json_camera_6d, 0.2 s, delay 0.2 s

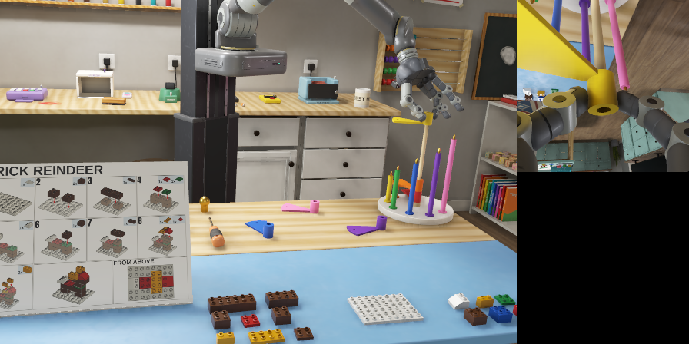R 507 -176 1616, 26 95 -20, 91 -17 36, 21, tips 0 -24 175, 30 94 176, 0 21 177, -30 95 176. Base. Camera 1311, 5 -96 -29
{"arm": {"position": [0.507, -0.176, 1.616], "rotation": [-0.311, 0.275, 0.910, 0.915, -0.172, 0.365], "gripper": 0.021, "thumb": [0.000, -0.024, 0.175], "index": [0.030, 0.094, 0.176], "middle": [0.000, 0.021, 0.177], "ring": [-0.030, 0.095, 0.176]}, "base": [0.000, 0.000, 0.000]}

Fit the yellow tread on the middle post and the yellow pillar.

{"arm": {"position": [0.505, -0.105, 1.638], "rotation": [-0.311, 0.275, 0.910, 0.915, -0.174, 0.365], "gripper": 0.006, "thumb": [0.000, -0.006, 0.168], "index": [0.030, 0.094, 0.176], "middle": [0.000, -0.005, 0.167], "ring": [-0.030, 0.095, 0.176]}, "base": [0.000, 0.000, 0.000]}
